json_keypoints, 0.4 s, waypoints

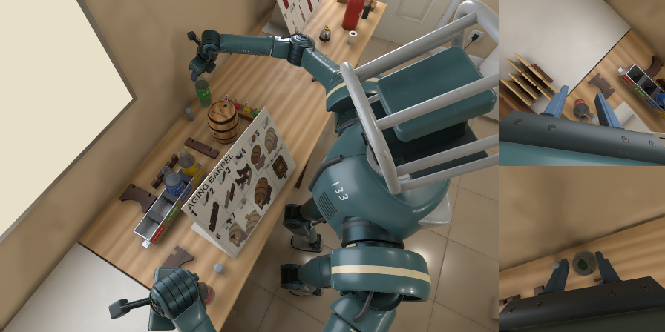R 587 -511 977, 41 -21 -89, -47 -88 -1, 50. L 492 303 1075, 42 8 -91, 16 -99 -1, 50. Base. Camera 265 305 1766, 8 -47 -88, -99 -12 -3
{"right": {"points": [537.7, -485.7, 1083.5, 603.7, -480.6, 977.5, 570.9, -542.1, 977.1]}, "left": {"points": [441.8, 293.5, 1183.1, 497.6, 268.4, 1074.1, 486.2, 337.9, 1075.0]}, "base": [0.0, 0.0, 0.000]}

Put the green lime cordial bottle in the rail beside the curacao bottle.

{"right": {"points": [537.5, -485.6, 1084.6, 594.7, -497.3, 978.5, 579.9, -525.2, 978.3]}, "left": {"points": [441.7, 293.6, 1183.2, 497.6, 268.4, 1074.1, 486.2, 337.9, 1075.0]}, "base": [0.1, -0.2, 0.000]}
